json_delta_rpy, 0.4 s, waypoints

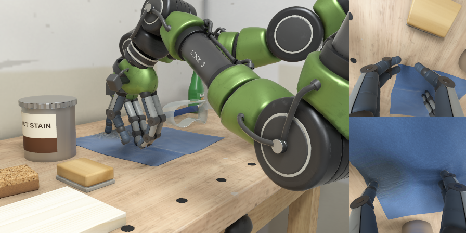R 776 -70 15, -1 0 -100, -99 17 1, 126, tips 0 -74 146, 12 75 147, -12 74 147. L 591 80 64, 0 0 -100, 98 18 0, 28, tips 0 23 145, 12 -22 146, -12 -22 146. Camera 95 594 247, 60 -77 -19, -79 -62 2

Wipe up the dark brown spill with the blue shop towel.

{"right": {"position": {"x": -9.3, "y": 5.2, "z": -6.0}, "rotation": {"roll": 0.2, "pitch": -0.3, "yaw": -0.1}, "thumb": {"thumb_x": 0.0, "thumb_y": 0.2, "thumb_z": 0.7}, "index": {"index_x": 0.0, "index_y": -0.8, "index_z": 0.8}, "middle": {"middle_x": 0.0, "middle_y": -0.1, "middle_z": 0.0}}, "left": {"position": {"x": 2.8, "y": -0.5, "z": -2.0}, "rotation": {"roll": -0.1, "pitch": 0.5, "yaw": 0.6}, "thumb": {"thumb_x": 0.0, "thumb_y": 0.8, "thumb_z": 0.1}, "index": {"index_x": 0.0, "index_y": 0.2, "index_z": 0.0}, "middle": {"middle_x": 0.0, "middle_y": 0.2, "middle_z": 0.0}}}
